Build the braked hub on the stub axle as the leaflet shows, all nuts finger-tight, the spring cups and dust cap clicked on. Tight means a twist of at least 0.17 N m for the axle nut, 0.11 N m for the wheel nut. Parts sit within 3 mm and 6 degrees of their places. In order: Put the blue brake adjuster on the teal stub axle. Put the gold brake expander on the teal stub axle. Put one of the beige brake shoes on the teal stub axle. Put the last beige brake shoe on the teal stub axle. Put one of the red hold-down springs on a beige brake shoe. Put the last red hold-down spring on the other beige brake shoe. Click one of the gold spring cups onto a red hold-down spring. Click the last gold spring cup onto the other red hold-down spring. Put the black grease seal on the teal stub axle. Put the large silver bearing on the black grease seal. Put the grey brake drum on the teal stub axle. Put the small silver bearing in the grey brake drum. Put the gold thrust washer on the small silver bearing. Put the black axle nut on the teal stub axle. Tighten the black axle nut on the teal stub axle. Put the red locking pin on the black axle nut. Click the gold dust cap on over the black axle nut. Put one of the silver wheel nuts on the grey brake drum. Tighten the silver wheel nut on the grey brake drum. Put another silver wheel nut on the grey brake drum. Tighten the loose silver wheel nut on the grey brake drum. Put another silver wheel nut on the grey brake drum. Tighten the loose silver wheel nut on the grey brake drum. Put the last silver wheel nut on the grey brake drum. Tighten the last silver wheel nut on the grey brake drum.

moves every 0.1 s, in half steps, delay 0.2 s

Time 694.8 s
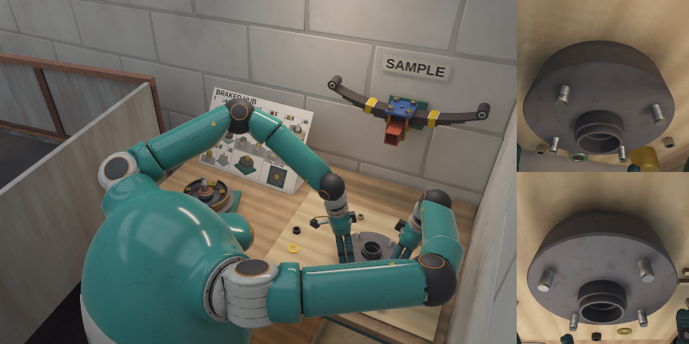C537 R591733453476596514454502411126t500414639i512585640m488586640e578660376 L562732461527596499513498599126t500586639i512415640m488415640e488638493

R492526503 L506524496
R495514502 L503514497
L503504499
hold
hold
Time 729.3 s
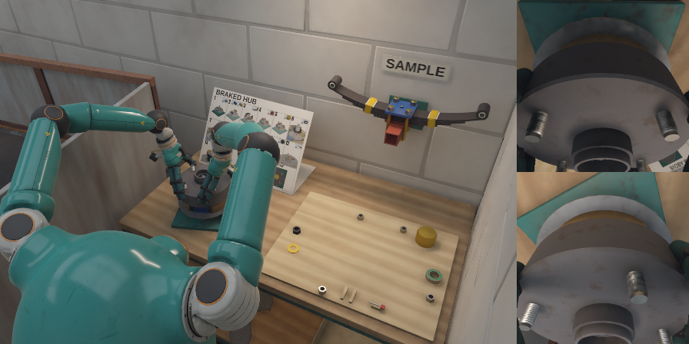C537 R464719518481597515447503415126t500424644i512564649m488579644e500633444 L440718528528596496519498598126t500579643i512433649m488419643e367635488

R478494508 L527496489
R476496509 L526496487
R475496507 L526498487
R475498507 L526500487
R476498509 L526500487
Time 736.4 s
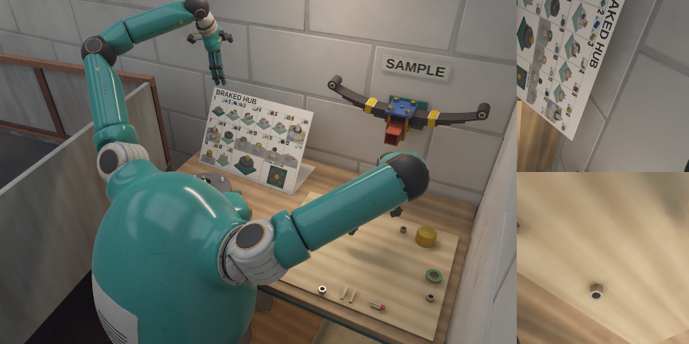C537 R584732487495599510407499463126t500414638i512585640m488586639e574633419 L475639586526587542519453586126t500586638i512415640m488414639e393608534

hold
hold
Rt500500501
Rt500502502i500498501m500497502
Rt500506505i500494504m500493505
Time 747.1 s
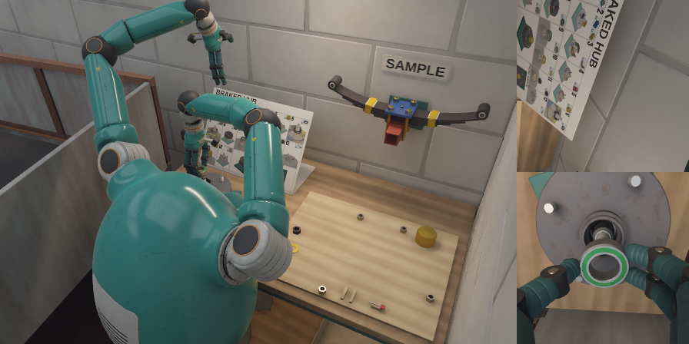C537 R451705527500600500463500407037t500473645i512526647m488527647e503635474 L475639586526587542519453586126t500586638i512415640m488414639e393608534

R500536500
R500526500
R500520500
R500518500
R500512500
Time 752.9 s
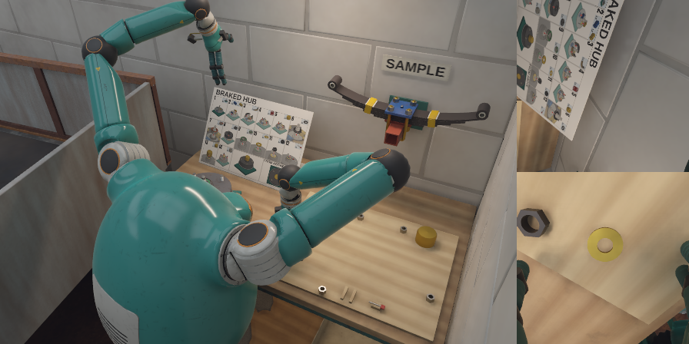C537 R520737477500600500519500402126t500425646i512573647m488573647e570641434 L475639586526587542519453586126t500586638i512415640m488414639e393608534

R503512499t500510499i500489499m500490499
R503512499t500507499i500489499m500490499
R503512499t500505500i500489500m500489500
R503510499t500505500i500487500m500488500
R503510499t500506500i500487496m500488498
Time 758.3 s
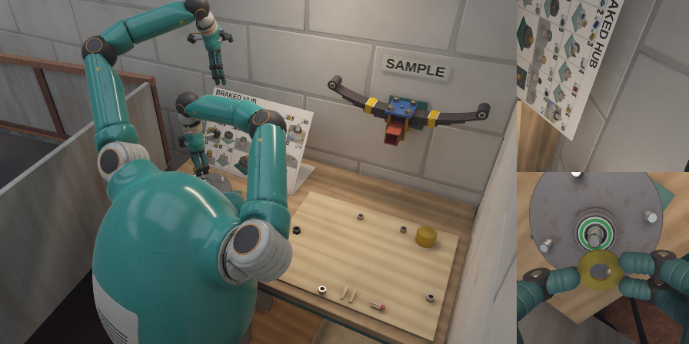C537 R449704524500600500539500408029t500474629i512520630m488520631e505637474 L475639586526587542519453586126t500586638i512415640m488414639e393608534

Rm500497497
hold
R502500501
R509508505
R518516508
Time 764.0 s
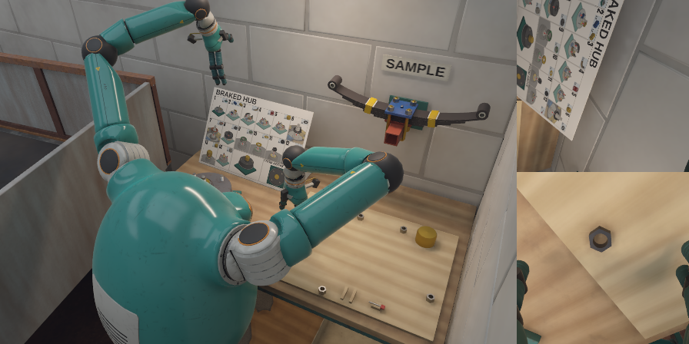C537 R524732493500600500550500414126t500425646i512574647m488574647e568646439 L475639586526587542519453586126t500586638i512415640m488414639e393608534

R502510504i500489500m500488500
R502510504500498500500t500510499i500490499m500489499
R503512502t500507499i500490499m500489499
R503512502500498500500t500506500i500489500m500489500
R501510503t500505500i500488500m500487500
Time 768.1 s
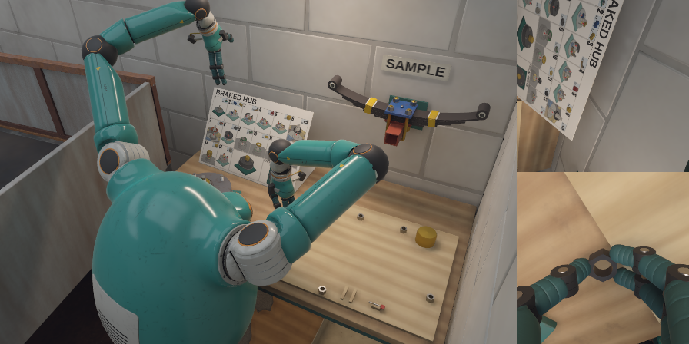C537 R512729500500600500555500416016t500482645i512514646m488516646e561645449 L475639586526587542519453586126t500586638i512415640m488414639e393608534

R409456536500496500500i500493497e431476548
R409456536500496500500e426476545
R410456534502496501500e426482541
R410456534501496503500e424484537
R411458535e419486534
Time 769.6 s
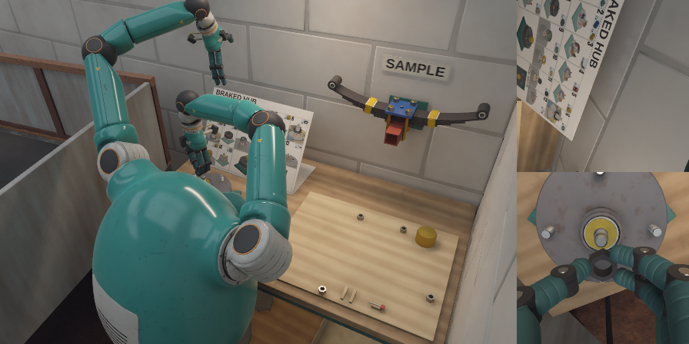C537 R450703525500600500561500421016t500482645i512514646m488516646e505637474 L475639586526587542519453586126t500586638i512415640m488414639e393608534

R506512506
R511522509
R509526508
R507526504
R503526502
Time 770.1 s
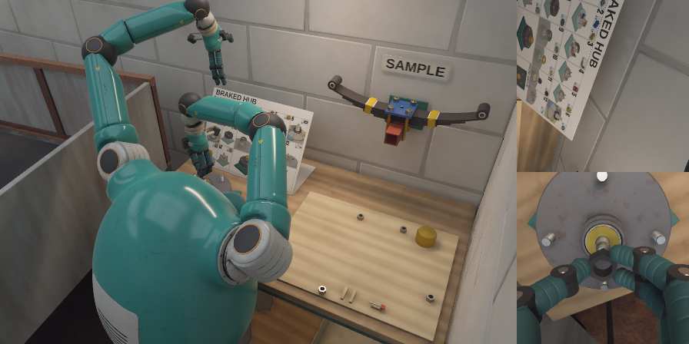C537 R451706526500600500561500421016t500482645i512514646m488516646e506639475 L475639586526587542519453586126t500586638i512415640m488414639e393608534

R500524500
R500522500
R502520501
R500516500
hold
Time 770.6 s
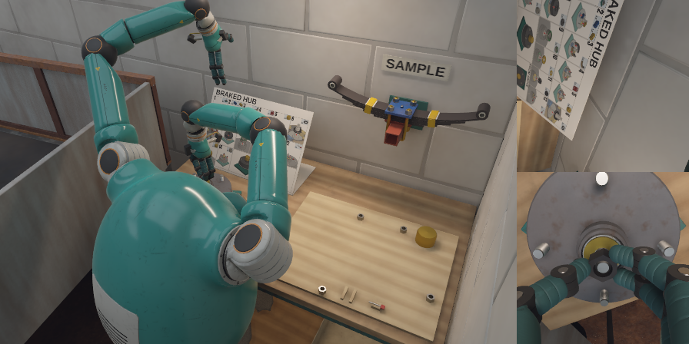C537 R452712526500600500562500421016t500482645i512513645m488516646e506642475 L475639586526587542519453586126t500586638i512415640m488414639e393608534

hold
Rt500506498i500497499m500495498
Rt500501500i500499500m500500501
Rt500498500i500501500m500501500
Rt500497500i500503500m500503500
Rt500496500i500504500m500503500
Rt500492500i500511500m500509500
R500500500t500484500i500522500m500516500
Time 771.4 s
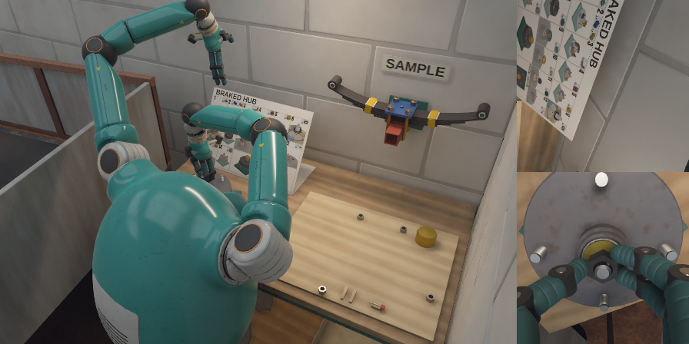C537 R452713526500600500562500421020t500479645i512515646m488518646e507643476 L475639586526587542519453586126t500586638i512415640m488414639e393608534

Rt500478500i500528500m500523500
Rt500474500i500528500m500526500
Rt500473500i500527500m500528500
Rt500481500i500520500m500522500
Rt500488500
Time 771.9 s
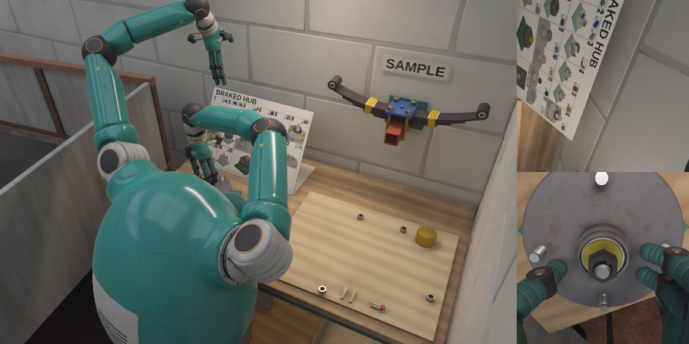C537 R452714526500600500562500421069t500456645i512543646m488541647e507643476 L475639586526587542519453586126t500586638i512415640m488414639e393608534

hold
hold
hold
hold
hold
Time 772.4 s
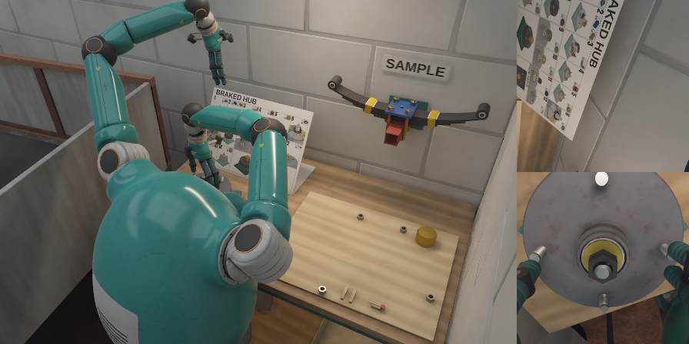C537 R452714526500600500562500421109t500436646i512563646m488563647e507643476 L475639586526587542519453586126t500586638i512415640m488414639e393608534

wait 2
R501500498
R503500495
R506500490
R507500488
R508502486
R509502484
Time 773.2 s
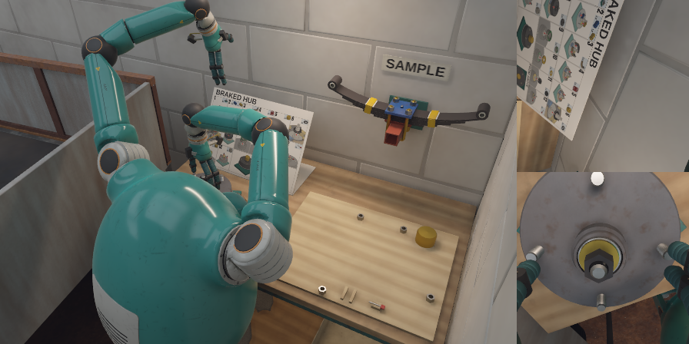C537 R452713525500600500562501421110t500436646i512563646m488563647e508642475 L475639586526587542519453586126t500586638i512415640m488414639e393608534

R509500484
R508500486
R508500486
R508502486
R507502488
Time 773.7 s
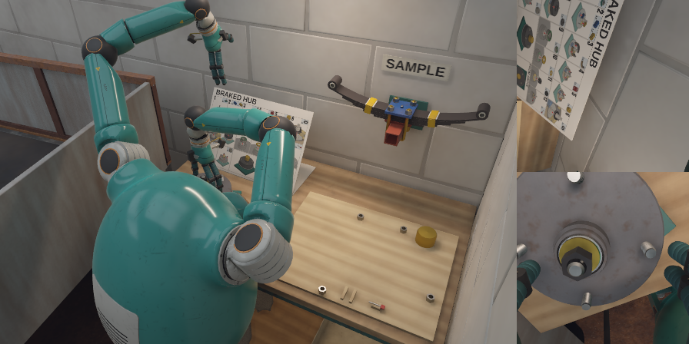C537 R455714521500600501562501421110t500436646i512563646m488563647e512641474 L475639586526587542519453586126t500586638i512415640m488414639e393608534

R506500490
hold
hold
hold
R496500495
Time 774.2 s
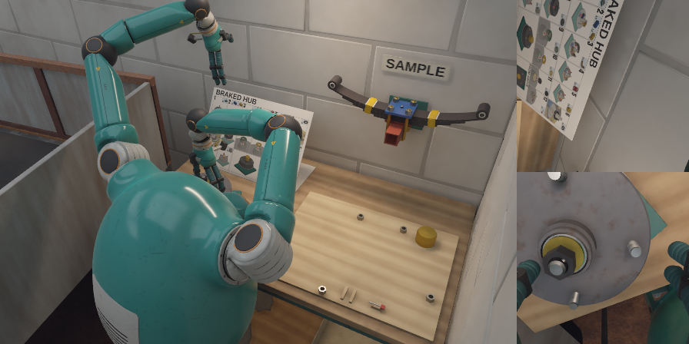C537 R456714518500600500562501421110t500436646i512563646m488563647e515640474 L475639586526587542519453586126t500586638i512415640m488414639e393608534

R493500489
R502500471
R513500461
R515500481
R512500511498500499500
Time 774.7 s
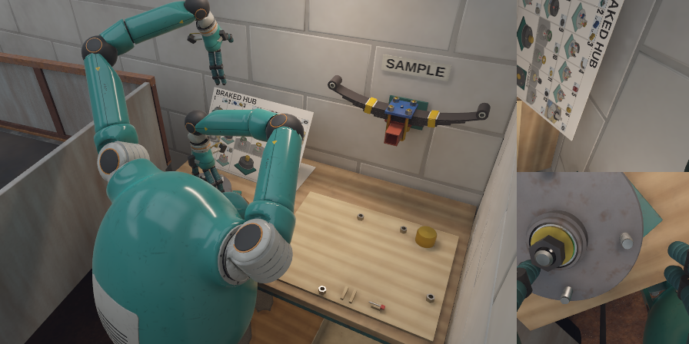C537 R456714514500600500562500421110t500436646i512563646m488563647e517639473 L475639586526587542519453586126t500586638i512415640m488414639e393608534

R517500526
R528500527t500502500
R537500521
R533500514t500506501
R504500514t500508502
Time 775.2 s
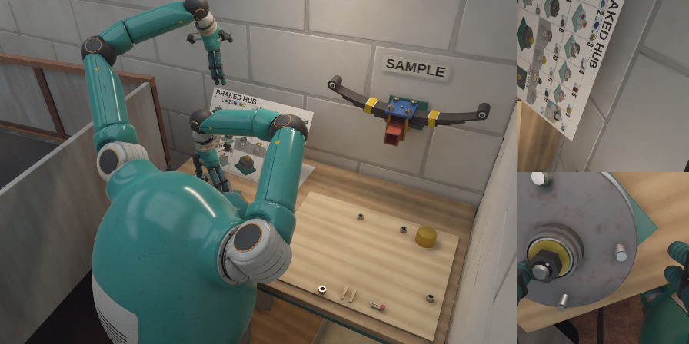C537 R460714517500600500562500422115t500431644i512563646m488563647e519639473 L475639586526587542519453586126t500586638i512415640m488414639e393608534

R471500516500500500500t500508502
R455500502
R464500482t500500501
R489500462t500498499
R511500456t500497499
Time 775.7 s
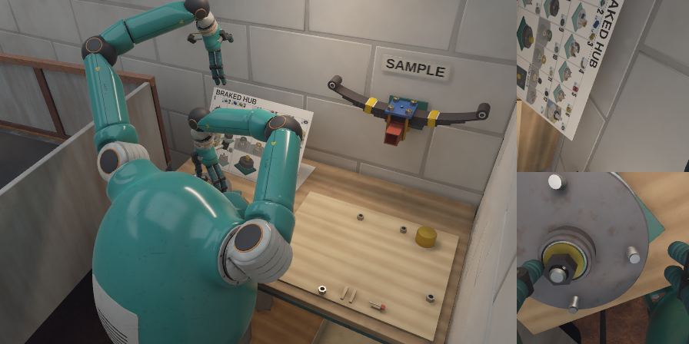C537 R457714518500600500562500422107t500439646i512563646m488563647e516641474 L475639586526587542519453586126t500586638i512415640m488414639e393608534

R515500481
R512500511
R517500526
R528500527t500502501
R537500521t500504501
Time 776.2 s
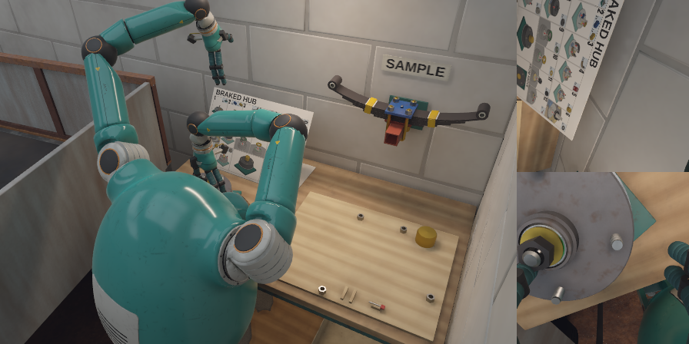C537 R457714514500600500563500422112t500434645i512563646m488563647e519639473 L475639586526587542519453586126t500586638i512415640m488414639e393608534

R533500512t500506502
R504500514t500508502
R471500518t500508502
R458500501t500506501
R463500479t500499500
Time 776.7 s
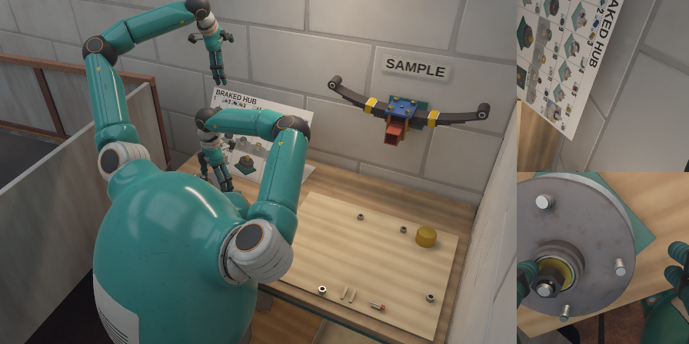C537 R462714519500600500562500422109t500436646i512563646m488563647e520640473 L475639586526587542519453586126t500586638i512415640m488414639e393608534

R488500461
R510500458t500497499
R517500482
R514500512
R518500529
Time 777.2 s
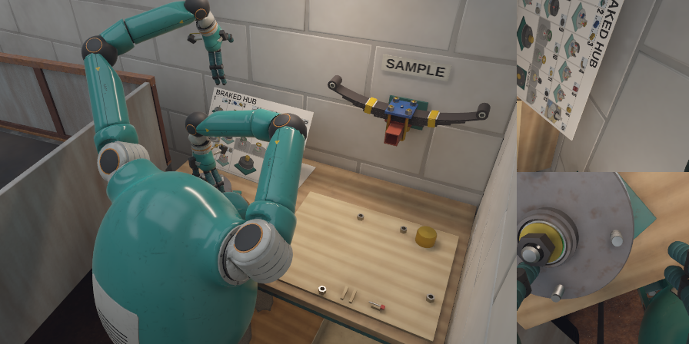C537 R457714512500600500562500422111t500435645i512563646m488563647e518639473 L475639586526587542519453586126t500586638i512415640m488414639e393608534

R527500529
R535500520t500504501
R533500512
R504500514t500508502
R472500517t500508502
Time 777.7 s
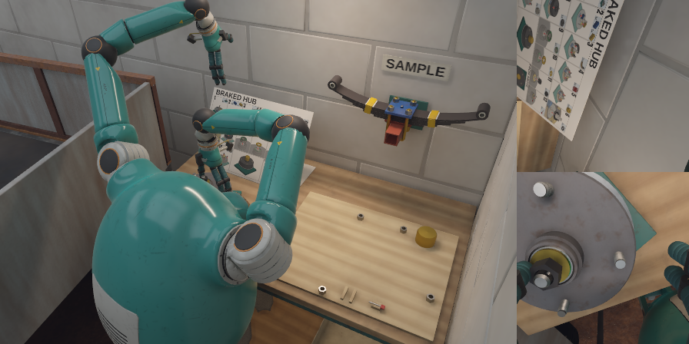C537 R462714517500600500563500422115t500431644i512563646m488563647e520640473 L475639586526587542519453586126t500586638i512415640m488414639e393608534

R458500501
R464500482t500500501
R489500462t500498500
R510500458t500497499
R517500482
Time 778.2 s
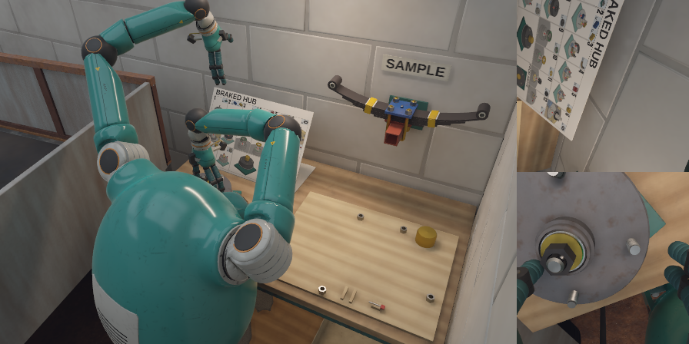C537 R455714516500600500562500422107t500438646i512563646m488563647e515640474 L475639586526587542519453586126t500586638i512415640m488414639e393608534

R512500511
R519500527
R528500527t500503501
R537500521t500504501
R533500512t500507502
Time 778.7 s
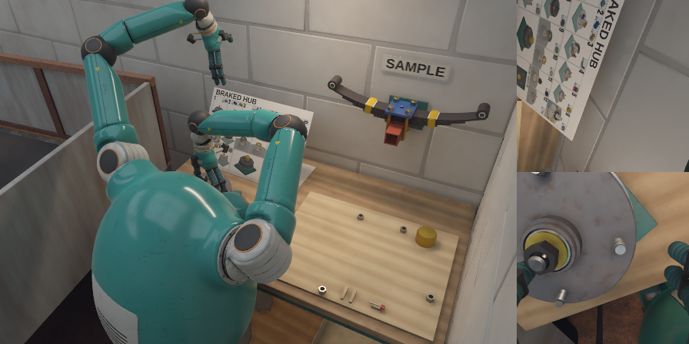C537 R458714515500600500563500422114t500432644i512563646m488563647e519639473 L475639586526587542519453586126t500586638i512415640m488414639e393608534

R504500514t500508502
R471500518t500508502
R457500503t500506501
R463500479t500501500
R488500461t500497499
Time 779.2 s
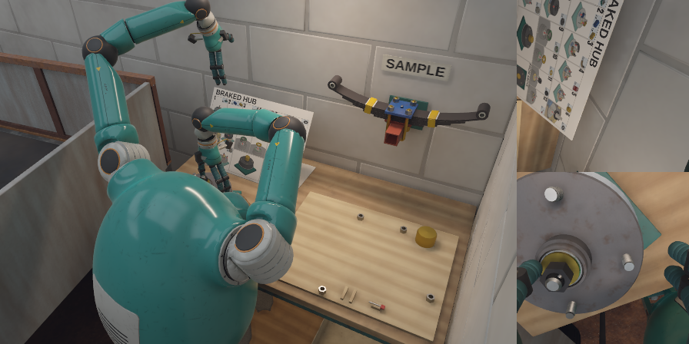C537 R459714520500600500562500422107t500438646i512563646m488563647e518641473 L475639586526587542519453586126t500586638i512415640m488414639e393608534

R510500458
R517500482
R514500512
R519500527
R528500527
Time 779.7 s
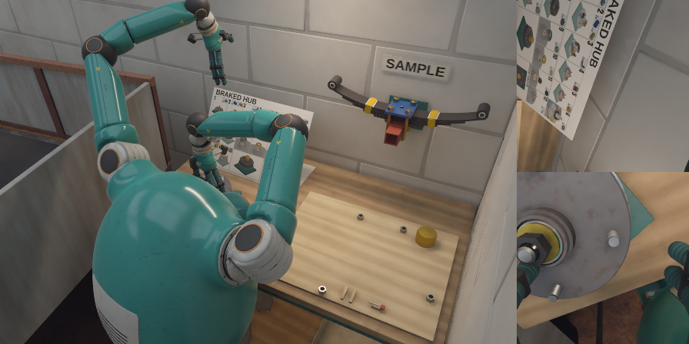C537 R457714512500600500563500422111t500435645i512563646m488563647e519639473 L475639586526587542519453586126t500586638i512415640m488414639e393608534

R537500521t500503501
R532500513t500506502
R504500514t500508502
R475500520t500508502
R473500515
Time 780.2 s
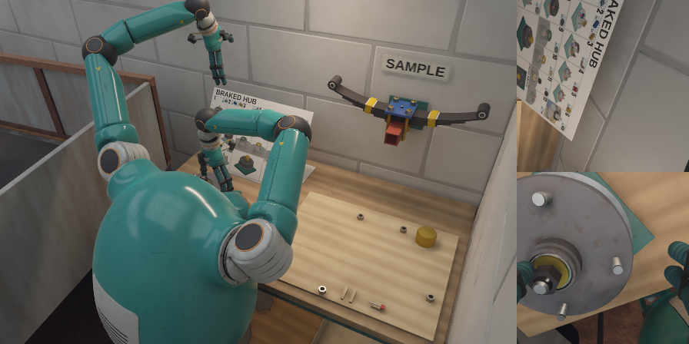C537 R463714518500600500562500422113t500433645i512563646m488563647e521640472 L475639586526587542519453586126t500586638i512415640m488414639e393608534

Rt500500501
R501500503t500498500
R502500501
R497500498
R485500487t500499499
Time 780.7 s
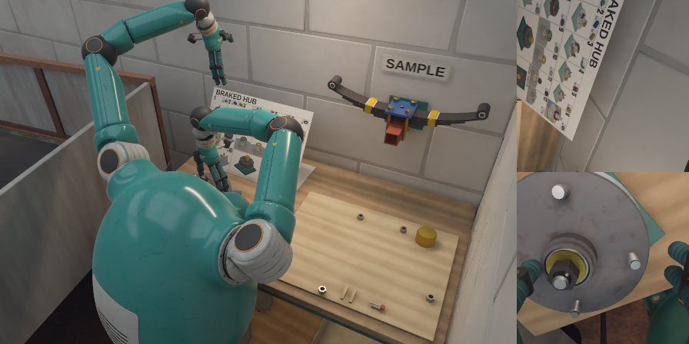C537 R459714520500600500562500422109t500437646i512563646m488563647e516641474 L475639586526587542519453586126t500586638i512415640m488414639e393608534

R474500474
R488500461
R508500457
R517500482
R514500512
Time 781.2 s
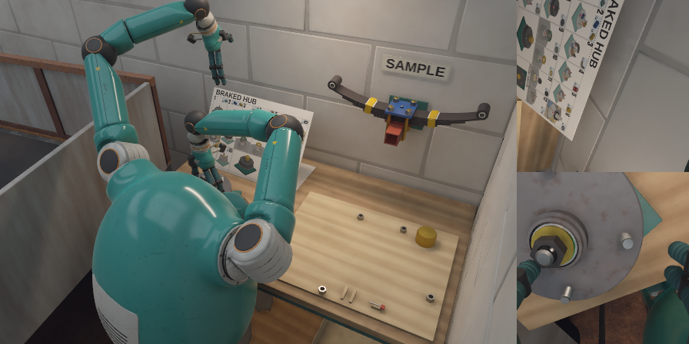C537 R456714514500600500562500422110t500436645i512563646m488563647e516640473 L475639586526587542519453586126t500586638i512415640m488414639e393608534

R519500527t500502501
R528500527
R535500520t500504501
R533500512t500507501
R504500514t500508502
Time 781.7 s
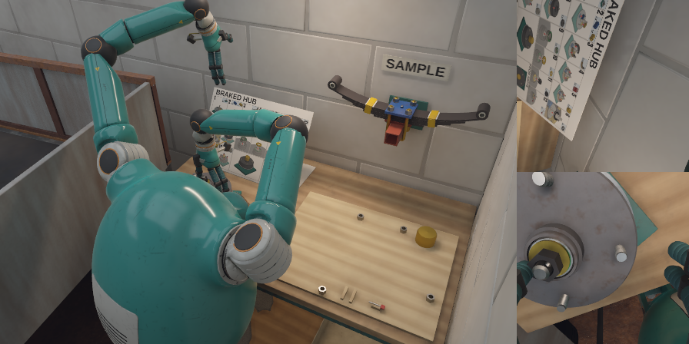C537 R460714517500600500563500422115t500431644i512563646m488563647e519640473 L475639586526587542519453586126t500586638i512415640m488414639e393608534

R471500518t500508502
R457500503t500506501
R465502480t500501500
R489500462t500498499e508480493
R510500458t500496499
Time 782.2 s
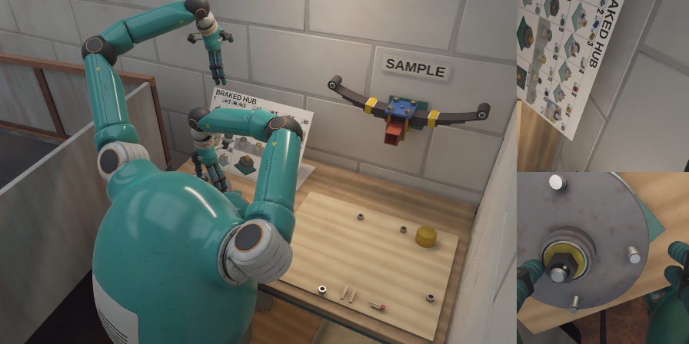C537 R457714518500600500562500422106t500440646i512563646m488563647e516641474 L475639586526587542519453586126t500586638i512415640m488414639e393608534

R515500481
R514500512
R519500527
R528500527t500501501
R537500521t500503501
